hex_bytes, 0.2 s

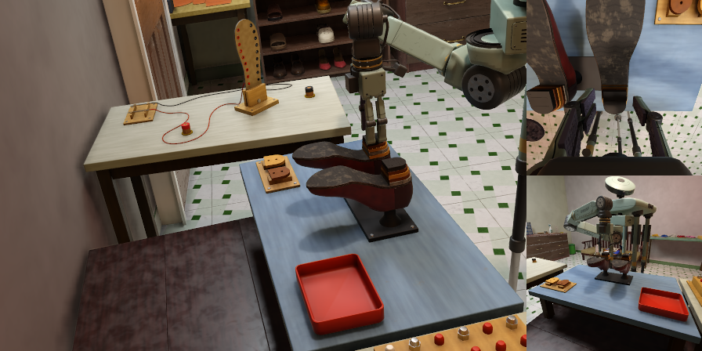R 165 578 1206, 0 100 0, -17 0 99, 61. Base. Camera 757, -7 48 87, 99 13 0

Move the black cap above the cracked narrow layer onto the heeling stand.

7FB80784E80080080090E800800800
